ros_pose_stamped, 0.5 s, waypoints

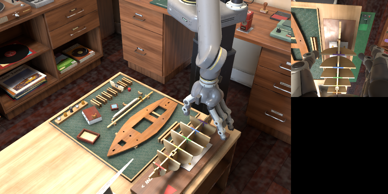R 316 492 968, 0 2 -100, -38 92 2, 125, tips 0 -77 176, 30 99 174, 0 71 178, -30 102 174. Base. Camera 888 1158 1806, -34 -69 -64, -89 46 -2
pose: {position: {x: 0.3161, y: 0.4916, z: 0.9685}, orientation: {x: 0.195, y: -0.981, z: -0.008, w: 0.000}}
gripper: {position: 0.1249}
thumb: {thumb_x: 0.0000, thumb_y: -0.0770, thumb_z: 0.1760}
index: {index_x: 0.0303, index_y: 0.0988, index_z: 0.1744}
middle: {middle_x: 0.0000, middle_y: 0.0712, middle_z: 0.1778}
ring: {ring_x: -0.0303, ring_y: 0.1016, ring_z: 0.1736}
base: {forward: 0.0000, left: 0.0000, turn_left: 0.000}

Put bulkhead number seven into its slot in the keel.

pose: {position: {x: 0.3542, y: 0.4033, z: 1.0014}, orientation: {x: 0.194, y: -0.981, z: -0.008, w: 0.001}}
gripper: {position: 0.1329}
thumb: {thumb_x: 0.0000, thumb_y: -0.0787, thumb_z: 0.1762}
index: {index_x: 0.0303, index_y: 0.1238, index_z: 0.1575}
middle: {middle_x: 0.0000, middle_y: 0.0770, middle_z: 0.1777}
ring: {ring_x: -0.0303, ring_y: 0.1227, ring_z: 0.1587}
